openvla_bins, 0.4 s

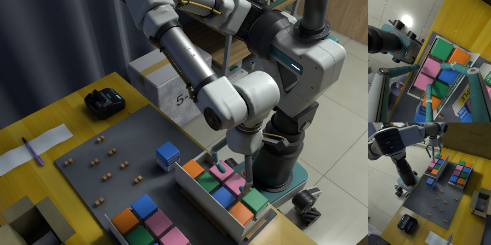R 139 137 815, 3 65 76, -78 49 -39, 62, tips 0 -36 199, 34 18 199, -33 18 200. Base. Camera 822, -1 -66 -75

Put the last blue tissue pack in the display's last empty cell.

101 114 133 127 164 172 90 128 127 128 127 128 128 128 128 128 128 128 128
